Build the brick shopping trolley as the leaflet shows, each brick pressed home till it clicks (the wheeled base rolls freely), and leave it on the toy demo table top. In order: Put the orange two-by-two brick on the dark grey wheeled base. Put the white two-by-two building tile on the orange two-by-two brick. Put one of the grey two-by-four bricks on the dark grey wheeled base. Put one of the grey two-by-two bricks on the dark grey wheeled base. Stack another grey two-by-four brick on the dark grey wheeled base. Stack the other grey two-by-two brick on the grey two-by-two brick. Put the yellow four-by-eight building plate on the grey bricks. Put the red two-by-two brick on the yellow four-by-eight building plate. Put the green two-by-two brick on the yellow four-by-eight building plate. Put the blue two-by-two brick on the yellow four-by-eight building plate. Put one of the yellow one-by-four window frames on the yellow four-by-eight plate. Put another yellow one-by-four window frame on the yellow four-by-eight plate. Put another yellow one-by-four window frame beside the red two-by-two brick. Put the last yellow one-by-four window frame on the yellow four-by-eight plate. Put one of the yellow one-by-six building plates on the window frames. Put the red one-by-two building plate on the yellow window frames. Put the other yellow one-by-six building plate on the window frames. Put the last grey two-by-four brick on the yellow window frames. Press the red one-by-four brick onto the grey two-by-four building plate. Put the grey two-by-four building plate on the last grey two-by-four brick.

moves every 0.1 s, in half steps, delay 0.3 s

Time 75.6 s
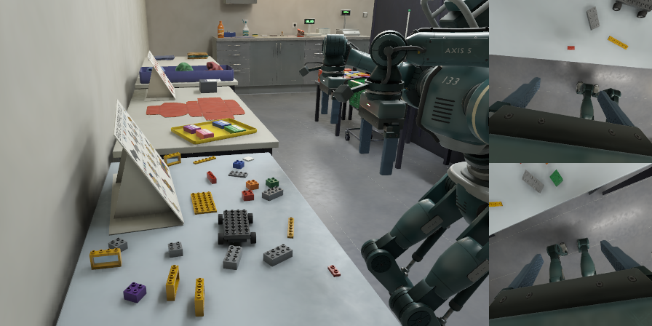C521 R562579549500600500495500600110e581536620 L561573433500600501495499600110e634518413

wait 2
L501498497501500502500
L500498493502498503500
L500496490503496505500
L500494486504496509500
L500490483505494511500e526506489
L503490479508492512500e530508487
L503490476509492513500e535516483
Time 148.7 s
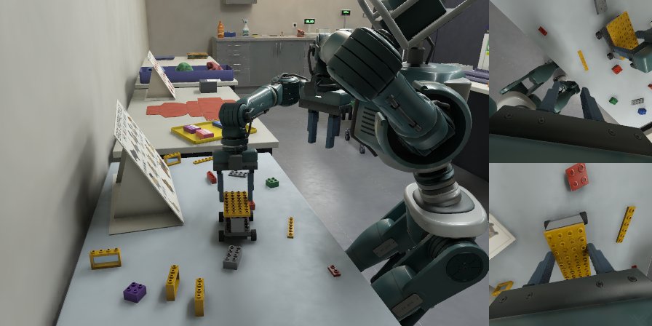C521 R491615477501598482600500506063e527558552 L542576470500600500432499573040e539520395

R500556507506500501500
hold
hold
hold
hold
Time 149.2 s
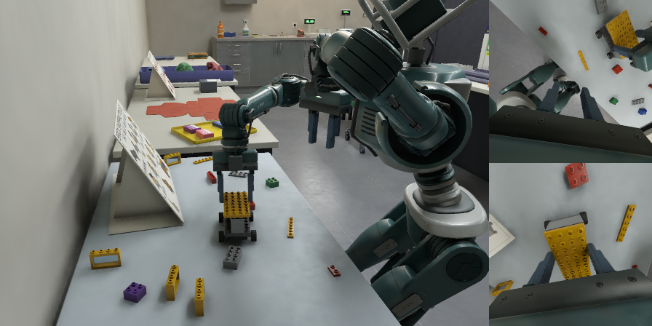C521 R491615477501598482600500505063e527558551 L542576470500600500432500573040e539520395

R500540507503500501500
R500524507
R502508506
R501496504
R501490502
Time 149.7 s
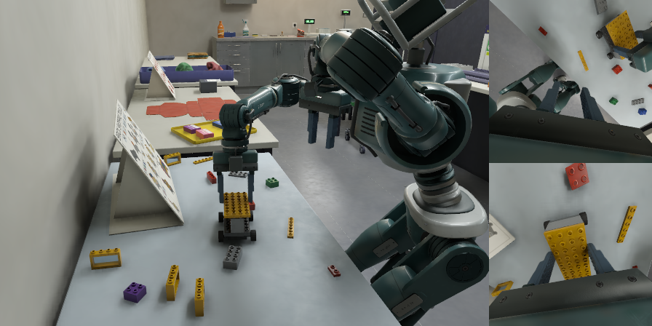C521 R491616477501598482600500506063e527559552 L542576470500600500432500573040e539520395

R502488499
R510490500
R521494503
R531496503
R539496505
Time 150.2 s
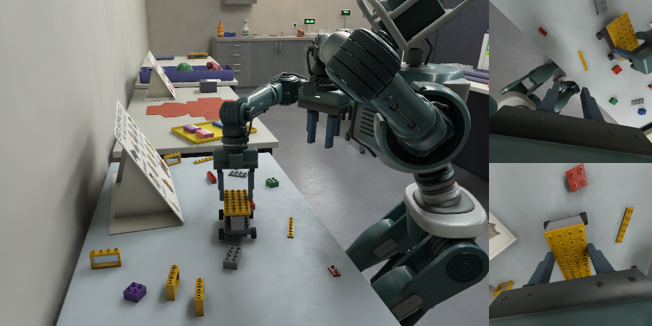C521 R491615478501599483600500505063e527557552 L541575470500600500432500573040e539520394

R536496502
R527498501e501490512
R514500500
hold
hold
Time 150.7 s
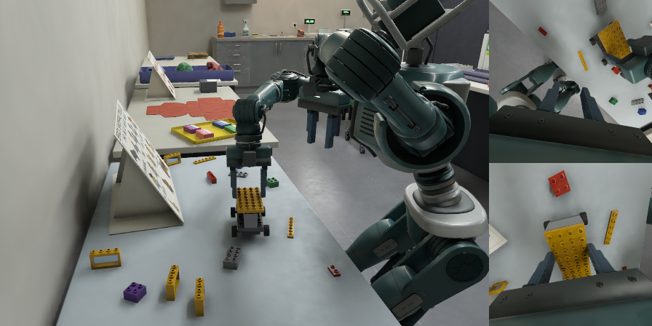C521 R499613478501598483600500505063e527556557 L541576470500600500432500573040e539520395

hold
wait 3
R490502500
R476504500
R462506497498500501500
R456506496
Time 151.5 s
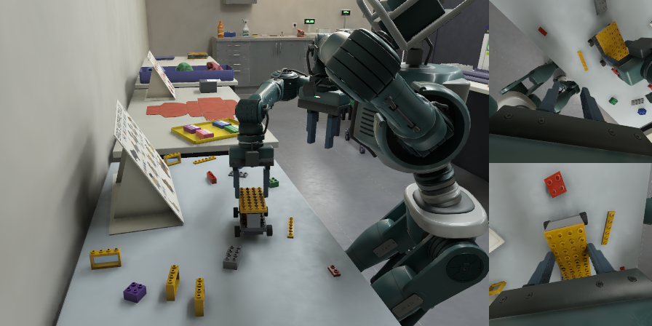C521 R501613478501598483600500505063e527555558 L541576470500600500432500573040e539520395

R464508498
R480510499
R491508501
R497508499
R499514498501500502500
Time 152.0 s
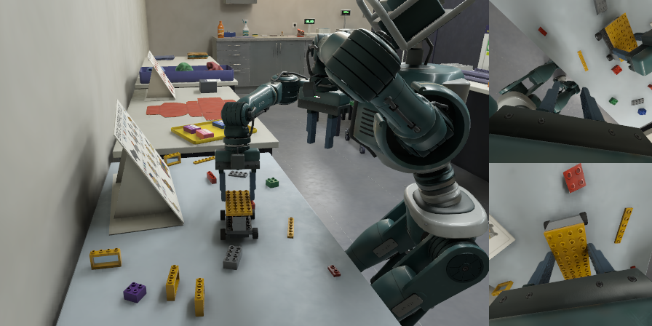C521 R491615478501598482600500505063e527557554 L541576470500600500432500573040e539520395

R500524500
R500534500501500502500
R500544500
R499548503503500501500
R497548507509500499500
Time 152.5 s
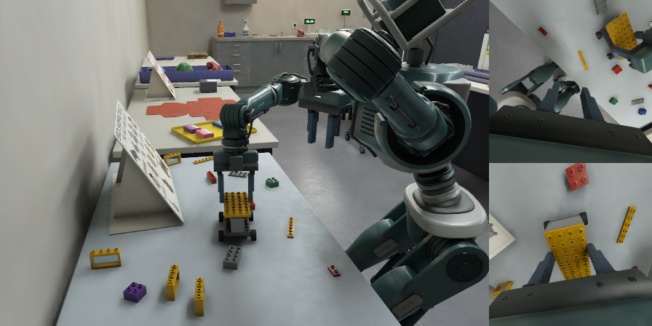C521 R491616477500598482600501506063e527558553 L542575470500600500432500573040e539520395

R499550506509500499500
R498548504503500498500
R500548507502500499500
hold
hold
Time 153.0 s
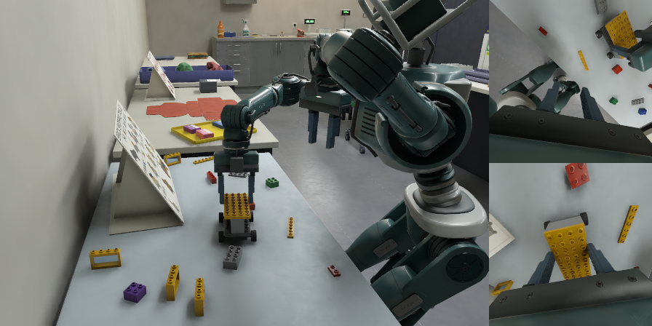C521 R491616476499598482600502506063e527558552 L542576470500600500432499573040e539520395

hold
hold
R499534503
R499520503502500499500
R500510500
R500502500500500500510
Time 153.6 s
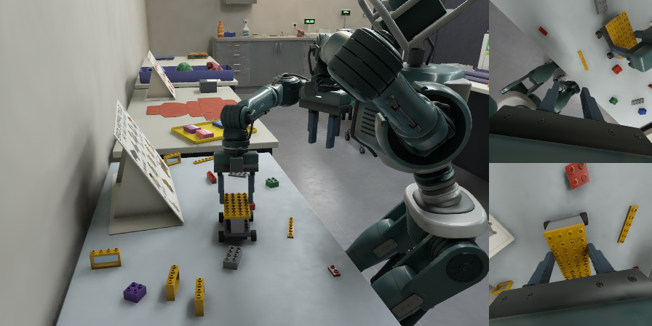C521 R491616477500598481600501506063e527558552 L542576470500600500432499573040e539520394

R500500500
hold
hold
R500498500
R500486500
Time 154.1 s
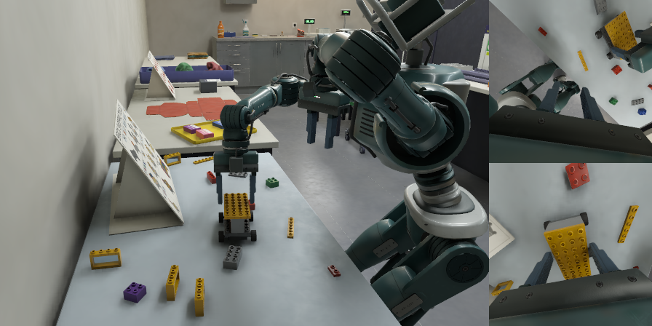C521 R491617477500598481600501506073e527558553 L541576470500600500432500573040e539520394

R501470504
R503462522500498500500
R508462543497496499500
R511474573494494499500
R514488595492492498482
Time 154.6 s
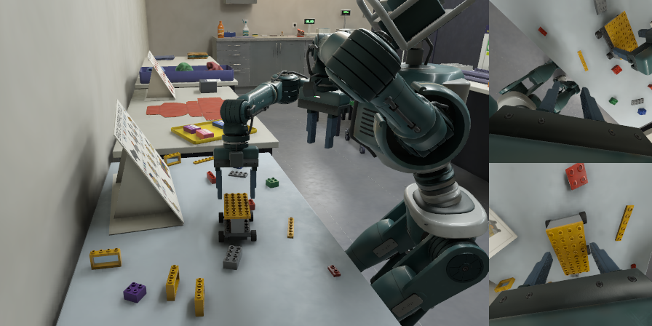C521 R491612477500598481600501506073e527556553 L541576470500600500432500573040e539520395

R515502604489490498500
R516514605488488496500
R517530600489488495500
R516544591491488497500
R513562576491490497500
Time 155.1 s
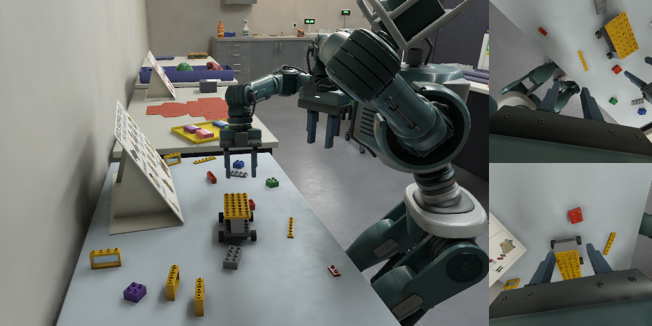C521 R494607497501597475599502512059e530555576 L541576470500600500432500573040e539520394

R508568555493494497500
R505558533496496498500
R502538513
R501520504 L500500500
hold
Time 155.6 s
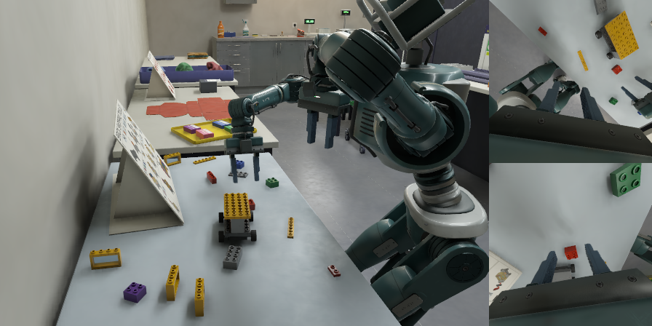C521 R497620519507594467598500521055e540565597 L541576470500600500432500573040e539520394

hold
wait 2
R500494493
R501490484
R502494467
R503500452
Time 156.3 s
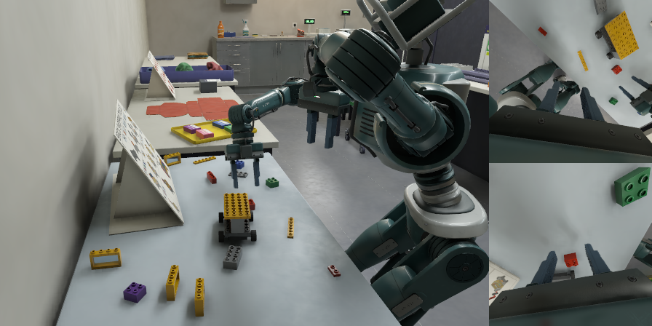C521 R498626521508594466598500522055e541568598 L541576470500600500432500573040e539520395

R505502443e478496461
R504502446500502500500e481492465
R502504457e485496471
R504508473e491508480
R502506489e496504491
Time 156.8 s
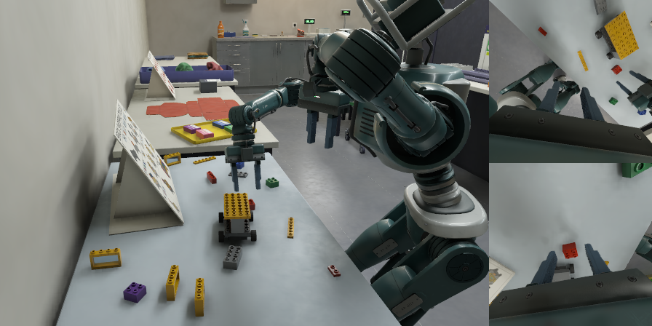C521 R498625511508594466598500522055e537567592 L541576470500600500432500573040e539520395

Re500500500
hold
hold
hold
R498512501
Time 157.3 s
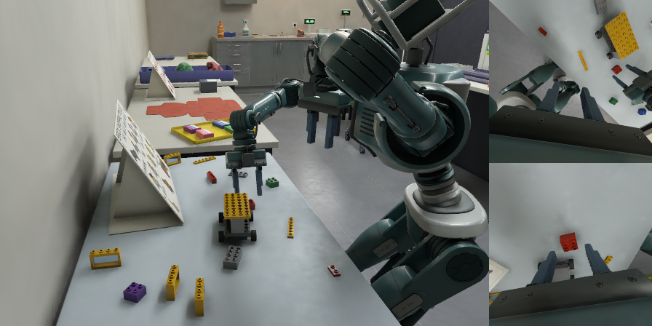C521 R499626505507594466598500521055e535567587 L541576470500600500432500573040e539520395

R497526499500500500487
R499532498
R500528500
R500516500
hold
hold
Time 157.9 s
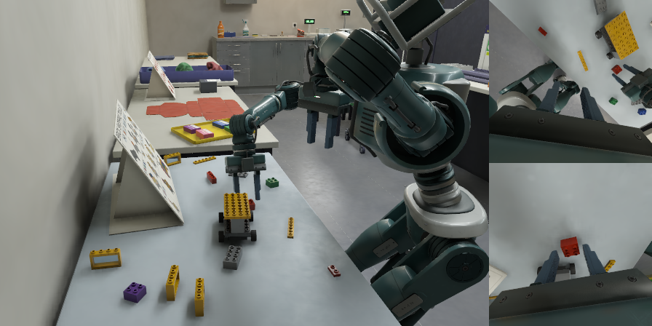C521 R499630505507594466598500521042e535569587 L541576470500600500432500573040e539520395

R500500500500498500460
hold
R500500500500500500500
hold
hold
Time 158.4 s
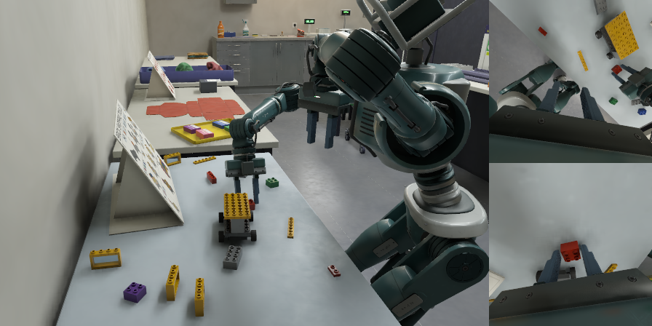C521 R499632505507594466598500522034e535570586 L541576470500600500432500573040e539520395

hold
R500486500
R501470497
R499446491500504500500
R496428481500508500500
R493416466502510499500
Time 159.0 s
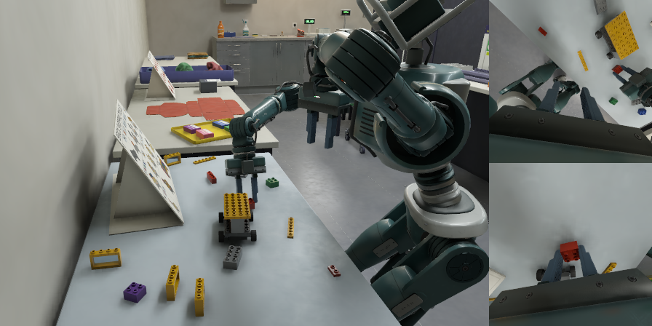C521 R499630505507594466598500522030e535570587 L541576470500600500432500573040e539520395

R490414454500512500500
R485432450500512500500
R482456445500510500500
R475486439500510500500
R473508439500510500500
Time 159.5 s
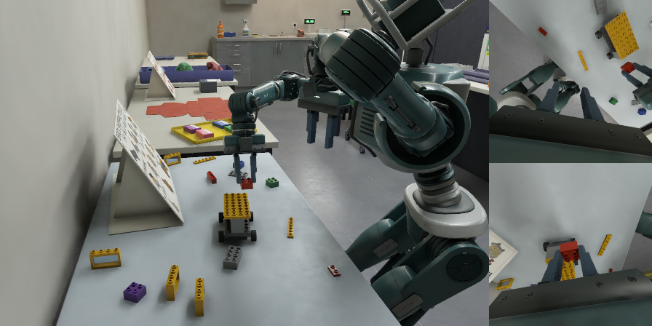C521 R497610497504594466599500513030e532561582 L541576470500600500432500573040e539520395

R476516451
R482512466
R491506484
hold
hold
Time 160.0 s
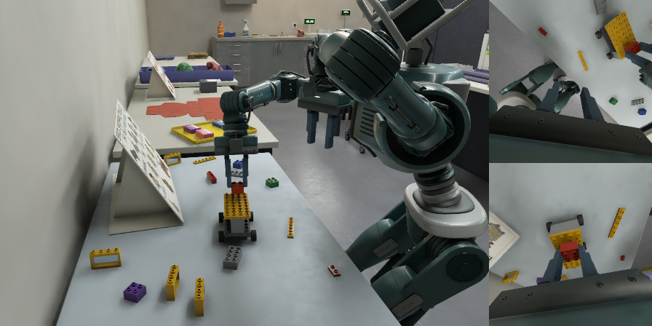C521 R491609482503594466600499506030e528558567 L541576470500600500432500573040e539520395

hold
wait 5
R500508500
R500516500499502503500
R500516500
R501510502
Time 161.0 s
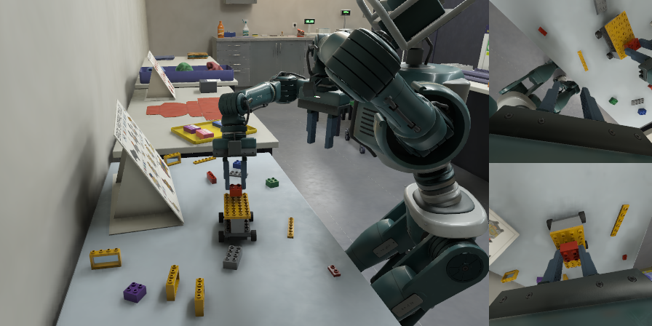C521 R490609481502594466600500506030e528559564 L541576470500600500432500573040e539520395

R503506501
R504506499
R502514499502500499500
R499522498
R500530500
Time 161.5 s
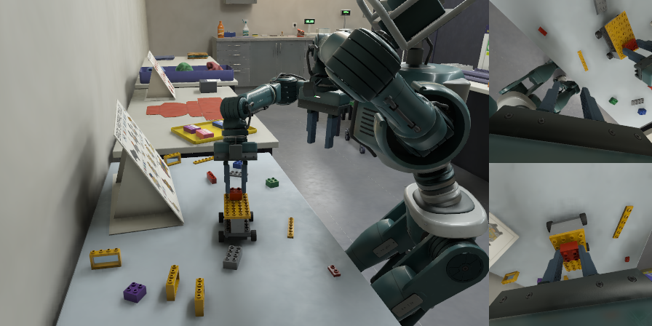C521 R490612481501594465600501505030e528560565 L541576470500600500432500573040e539520395

R500532500
R500534500506500501500
R498536501510500500500
R498536501507500500500
R499536506504500499500
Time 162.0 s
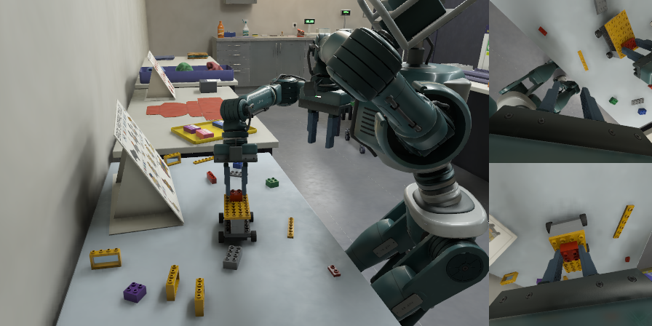C521 R491613480501594465600501505030e528561565 L542575470500600500432500573040e539520395

hold
hold
hold
R499526503503500501500
R499516503
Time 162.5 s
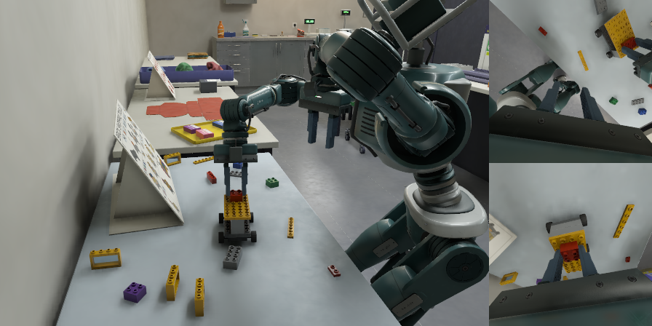C521 R491613480501594465600501505030e528561564 L542576470500600500432500573040e539520395

R500508500500500500500
R500502500500500500510
R499500498
hold
hold
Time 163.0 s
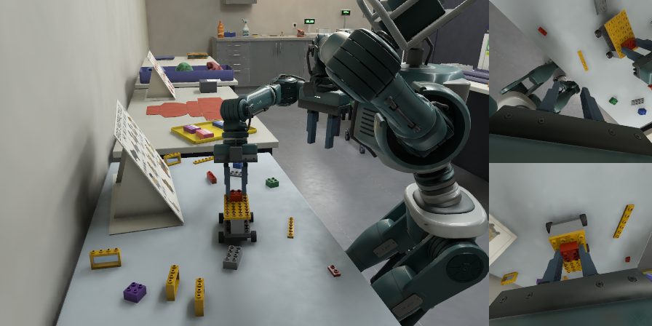C521 R491613480501594465600501505030e528561564 L541576470500600500432500573040e539520395

R500498500
R500486500
R499470503 L499502503
R499454513 L496506512
R496448529 L493514525500500500514
R492460559504500499500 L487528545501502497500
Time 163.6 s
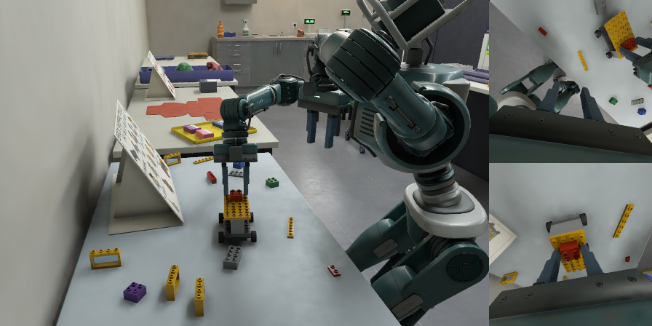C521 R490613480501594465600501505040e528560564 L541575470500600500432500573040e539520395

R487480587509500499500 L484544562502504496500e457492561
R486500604510500500500 L480556574505506494500
R485512609513500501500 L480560581509510492500
R487520608514500500500 L479562582510512490500
R485520609514500500500 L477564583510510490500
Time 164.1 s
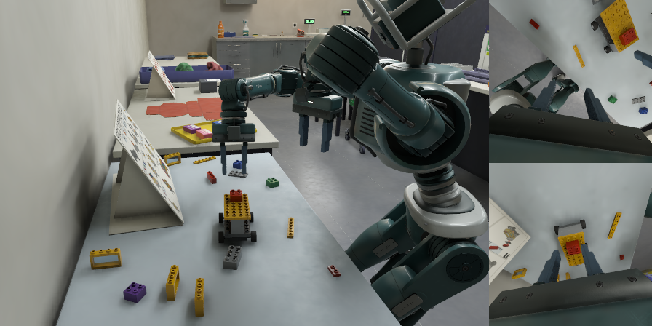C521 R489601492501595468600501505040e529554572 L539581479502600501433501574054e533518404

R485522609514500500500 L476562585509510489500
R485522609513500501500 L474560583509512489500
R486522607513500501500 L474560583509512489500e468546570
R484520608514500500500 L474558583509510489500
R485518609514500500500 L473556584509510489500
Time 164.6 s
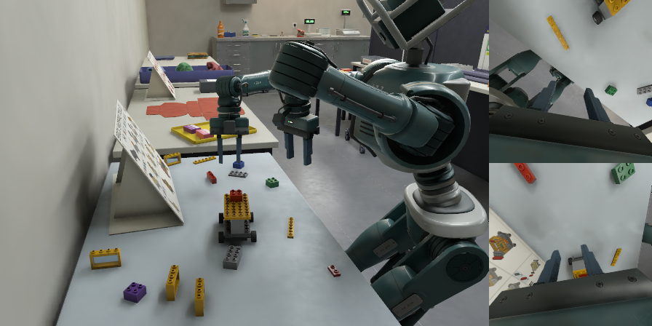C521 R485606522500598480600501505040e535554589 L533598501511599508440501580054e519527424

R484516611514500500500e524492535 L471556585509510489500
R485514612513500501500 L472554587509512489500
R484510608513500501500 L473550584508510490500
R487510601510500500500 L471546578506508491500
R488508588507500500500 L473540567
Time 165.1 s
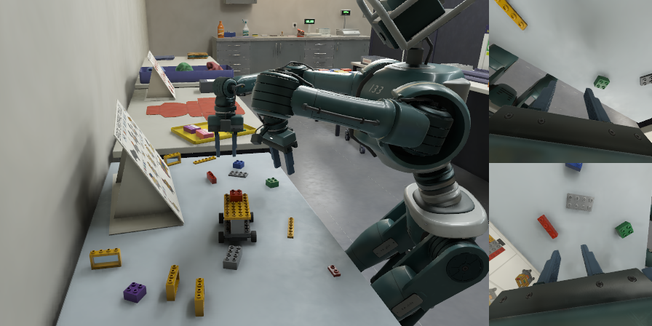C521 R481611552500600492600500505040e541554600 L526614523523596513448501586054e512542443

R491504564 L481530550502502499500
R494502538 L487518531
R497500517 L493508515
hold
hold
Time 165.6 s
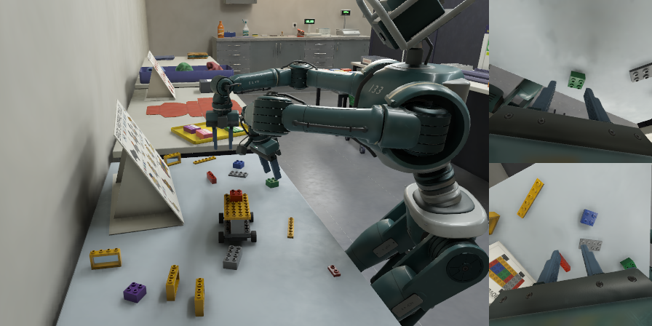C521 R478613576500600500600500505040e546555607 L520626542530594515454501589054e512555461

hold
hold
L503512501e501500502
L507524503502500499487e501506504
L504530502
L501528502500500500500
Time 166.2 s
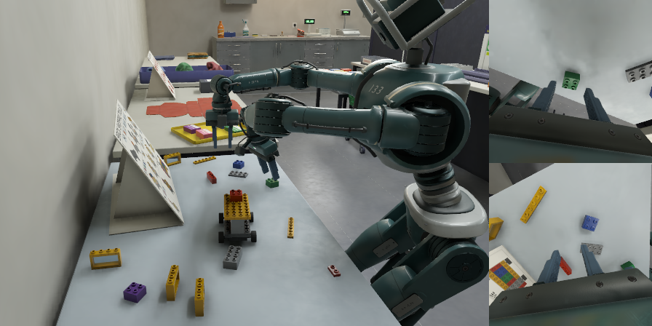C521 R477613579500600500600500505040e547555607 L519627544530594515454500589054e513556463

L500518500
hold
hold
L500498500500500500460
hold
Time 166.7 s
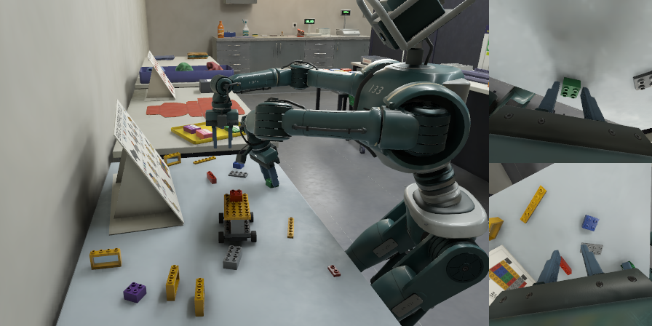C521 R477613578500600500600500505040e547555607 L520633544530594516454500589041e513559464

L500500500
hold
hold
hold
R505498504497502499500 L499490498
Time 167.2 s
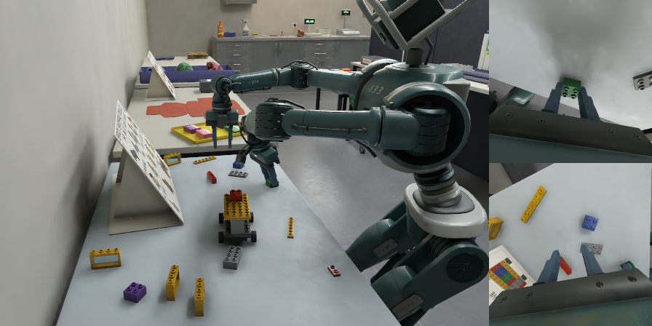C521 R477613578500600500600500505040e547555607 L520633544530594516454500589030e513559464

R513496508496506501514 L495478493
R522508514488518501500 L484474477500504500500
R529522517478532500500 L476474458500514500500
R534534521472542502500 L470464435500536500500
R534534521470546506500 L472454417499560498500
R534532521471546508500 L473450407497576499500e495474460
R531530520474540508500 L473450404497582499500e498464465
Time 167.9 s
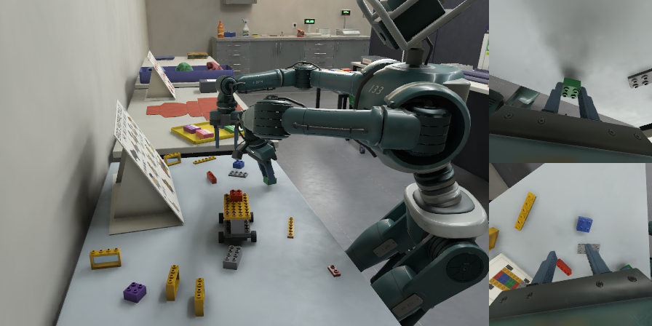C521 R481615581499600491600500492054e552557613 L517628540531594515458500591030e512557460

R523526516483526507500 L474450402497586499500
R514522510491512504500 L473452400497586499500
R505510504 L468452401499586498500
L467456399499586498500e504468449
L464462398497588499500
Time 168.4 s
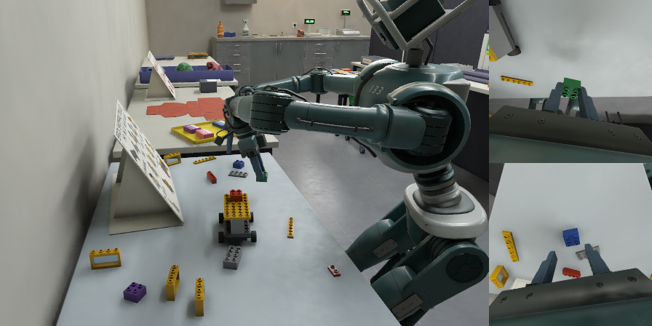C521 R490624587485594471590500456054e569563624 L509615515533594492524500597030e511550448

L463468399497586499500
R500502500 L461478401497584499500
L459488402498580501500e517488423
L466512419498558501500e516496435
L477530441499536498500
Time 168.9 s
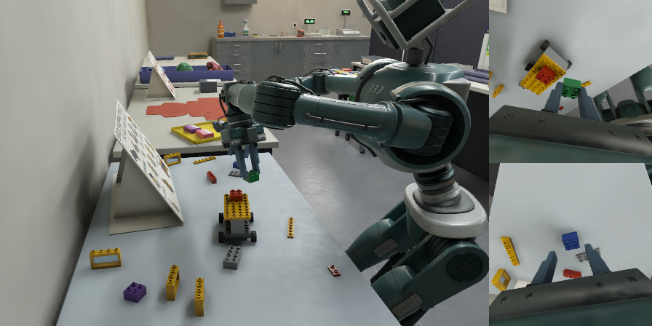C521 R490625587484594469589500455054e571563625 L500604488518594471586500551030e512543433

L486536466499518498500
L494532487500506500500
L499518498
L500506500
hold
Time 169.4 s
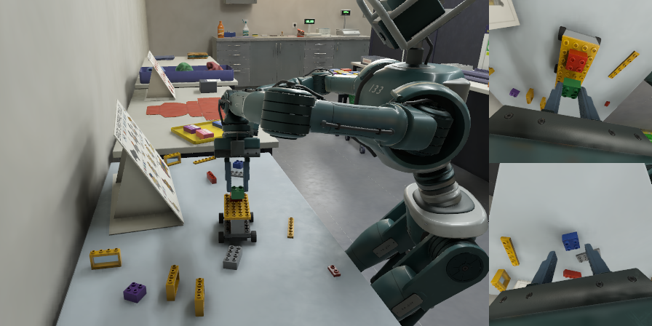C521 R490625587484594469589500455054e570564625 L493607470503594466600500506030e515543418

hold
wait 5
R503514498 L500506510
R504528495500500500487 L499512520
R503534498 L498512518
R502530499500500500460 L497508509
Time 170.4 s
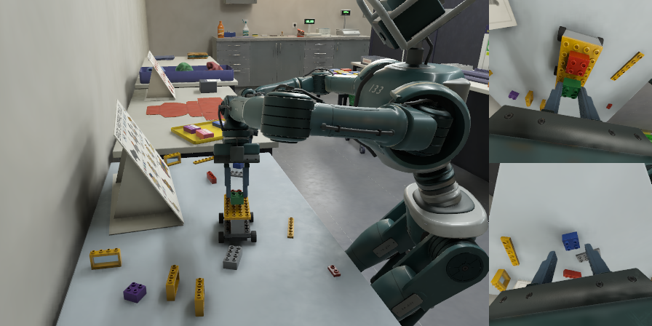C521 R490625587484594469589500455054e570563625 L493610469502594466600500505030e515544418

R500518500500500500460 L499506503
R500506500500500500464 L501506502
R500502500 L503506501
L503506501
L502510499502502499500
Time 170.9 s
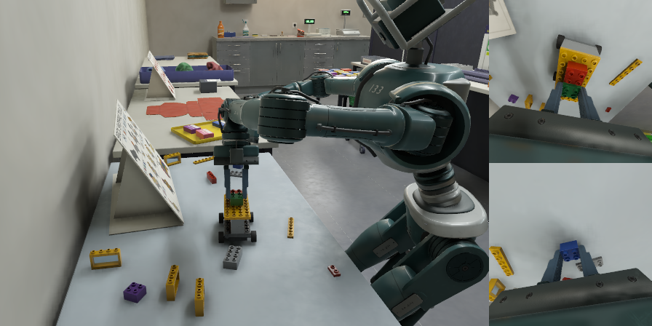C521 R491632586484594469589500455031e570566625 L492613472502594466600500506030e514546421

L499518498
L501524497499500498500
L499524496
L499524496503500501500
L498526494506500501500
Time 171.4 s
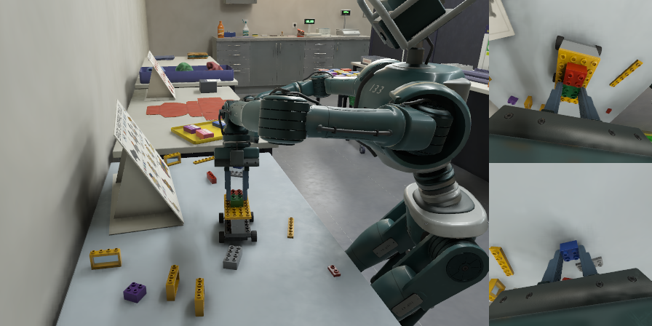C521 R491632586484594469589500455030e570566625 L492614472502594467600500505030e514547421

hold
L499526496500500500500
hold
L499526496
hold
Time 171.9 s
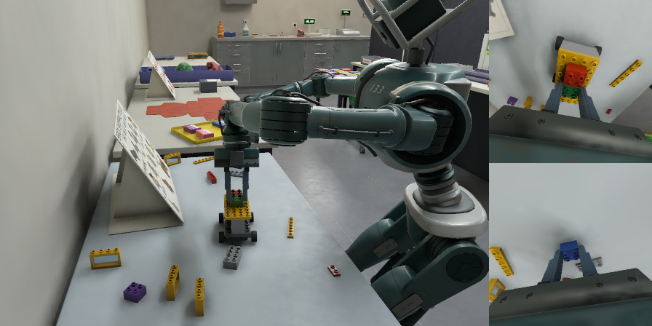C521 R491632586484594469589500455030e570566625 L492614472502594467600500505030e514547420

hold
L499518498
L499512498
L499506498
L500500500500500500510
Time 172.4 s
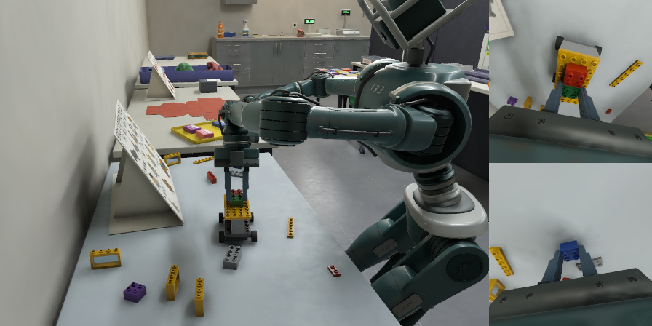C521 R491632586484594469589500455030e570566625 L492614472502594467600500505030e514547420

L500500500
hold
hold
R500500500 L500498500
R499492496 L500486500
